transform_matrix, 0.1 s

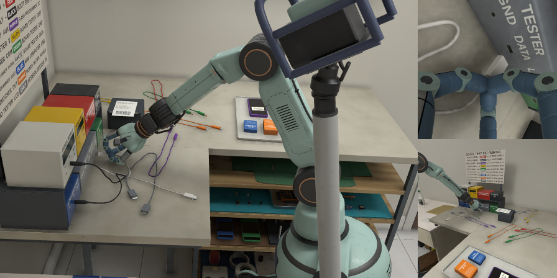R 606 9 881, 71 9 -70, 54 -71 45, 0, tips 0 -7 133, 5 4 132, -8 6 134. Base. Camera -29 1102 1683, 24 -83 -51, -95 -31 6
matrix: 0.458 0.537 0.709 0.606 0.697 -0.711 0.089 0.009 0.552 0.454 -0.700 0.881; gripper: 0.000; thumb: 0.000 -0.007 0.133; index: 0.005 0.004 0.132; middle: -0.008 0.006 0.134
base: 0.000 0.000 0.000

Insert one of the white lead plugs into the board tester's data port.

matrix: 0.457 0.537 0.709 0.606 0.697 -0.711 0.089 0.010 0.552 0.454 -0.700 0.881; thumb: 0.000 0.001 0.128; index: -0.002 -0.001 0.125; middle: 0.002 -0.001 0.126
